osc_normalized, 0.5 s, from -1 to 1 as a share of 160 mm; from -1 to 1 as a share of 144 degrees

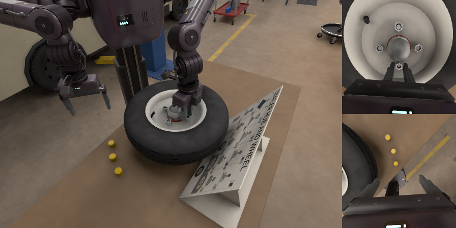R 338 -261 221, -1 1 -100, -25 -97 -1, 110. L 476 45 162, -1 0 -100, -42 91 1, 23. Base. Camera 899 -212 664, -64 29 -71, 45 89 -4

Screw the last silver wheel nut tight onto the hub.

[0.000, 0.000, 0.000, 0.000, 0.000, 0.000, -1.00, 0.017, 0.012, 0.023, 0.001, 0.000, 0.338, 0.58, 0.000, 0.000, 0.000]
